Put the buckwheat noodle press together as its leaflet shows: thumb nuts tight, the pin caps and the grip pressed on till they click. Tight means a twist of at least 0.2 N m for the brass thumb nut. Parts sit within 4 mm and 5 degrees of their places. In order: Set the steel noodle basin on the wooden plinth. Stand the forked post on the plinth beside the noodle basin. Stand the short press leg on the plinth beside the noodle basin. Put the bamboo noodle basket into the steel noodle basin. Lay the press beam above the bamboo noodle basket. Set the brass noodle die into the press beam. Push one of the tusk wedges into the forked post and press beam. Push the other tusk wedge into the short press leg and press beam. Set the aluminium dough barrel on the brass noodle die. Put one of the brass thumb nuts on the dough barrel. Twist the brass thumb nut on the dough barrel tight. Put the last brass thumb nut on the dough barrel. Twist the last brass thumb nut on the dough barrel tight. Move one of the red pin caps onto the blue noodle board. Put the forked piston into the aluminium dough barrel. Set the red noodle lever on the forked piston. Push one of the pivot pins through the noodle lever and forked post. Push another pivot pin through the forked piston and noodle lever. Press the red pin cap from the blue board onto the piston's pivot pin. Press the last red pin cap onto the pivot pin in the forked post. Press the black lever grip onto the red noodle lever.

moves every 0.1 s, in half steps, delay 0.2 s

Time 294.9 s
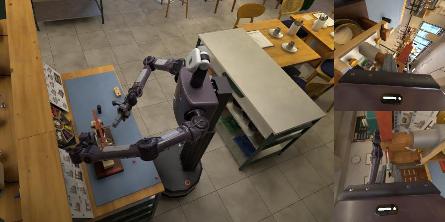C552 R462794439465500406500600500019e510789577 L436802431515544589479414546000e515750383

R485498494
R487498496 L504498501
R494498497
hold
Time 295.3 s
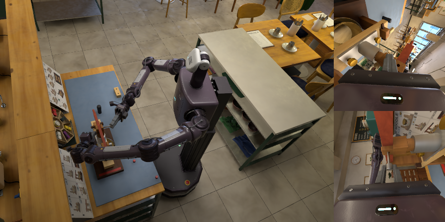C552 R458794438465500406500600500019e508789575 L436802431515543589479414546000e515750382

hold
hold
R492498497
R481498492
R476498489
